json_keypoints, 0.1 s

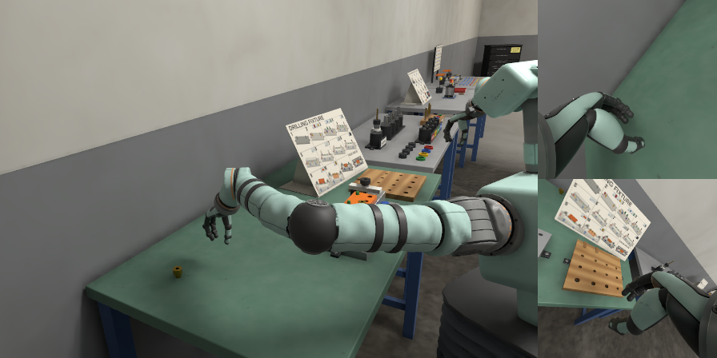R 478 -318 227, 1 0 -100, 98 -18 1, 40, tips 13 13 104, 20 66 105, 5 66 105. L 574 536 89, -1 -1 -100, -94 -33 2, 34, tips 13 -16 105, 20 -63 105, 5 -63 106. Base. Camera -285 902 589, 80 -49 -34, -53 -84 -4
{"right": {"points": [477.7, -318.3, 347.2, 448.8, -313.1, 227.0, 508.1, -323.7, 227.4], "thumb": [12.7, 12.8, 104.3], "index": [20.0, 65.6, 105.1], "middle": [5.3, 65.9, 105.3]}, "left": {"points": [576.2, 536.8, 208.9, 548.7, 526.7, 89.4, 600.2, 544.6, 88.5], "thumb": [12.5, -15.9, 104.7], "index": [20.2, -63.2, 105.0], "middle": [5.1, -62.8, 105.6]}, "base": [0.0, 0.0, 0.000]}

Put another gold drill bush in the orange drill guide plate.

{"right": {"points": [477.7, -318.2, 347.2, 448.8, -313.1, 227.0, 508.2, -323.7, 227.4], "thumb": [12.7, 12.9, 104.3], "middle": [5.2, 66.1, 105.2]}, "left": {"points": [585.1, 586.5, 198.7, 558.6, 576.8, 78.9, 610.3, 595.3, 78.6], "thumb": [12.3, -15.1, 104.4], "middle": [5.1, -62.7, 105.5]}}
